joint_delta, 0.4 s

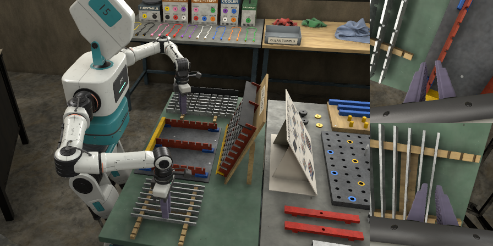R joints 85 79 -91 99 -92 84 25, 416 -455 58, 0 0 -100, -8 -100 0, 18. L joints 90 55 -89 121 90 -91 -87, 383 215 98, 0 0 -100, 45 -89 0, 18. Torso joints 369. Base. Camera 643 -1403 1082, -13 83 -54, 99 14 -2

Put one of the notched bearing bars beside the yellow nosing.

R500500500500500501500500 L493556509417497493191500 B500500500
